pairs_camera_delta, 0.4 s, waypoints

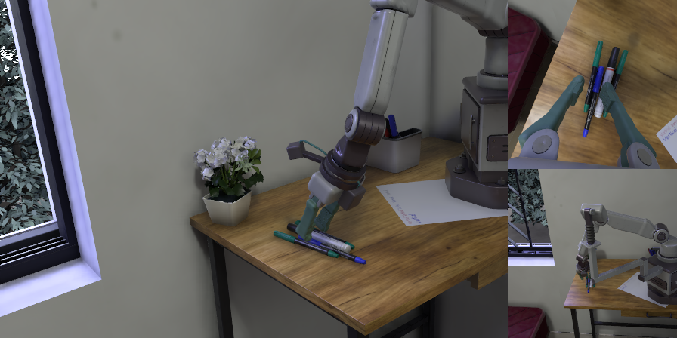R 102 96 953, -27 72 63, 72 -28 63, 28. Camera 460, -8 -94 -33

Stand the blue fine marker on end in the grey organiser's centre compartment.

position x=+61 y=+10 z=-42 rotation rx=+0.0 ry=+0.1 rz=-0.1
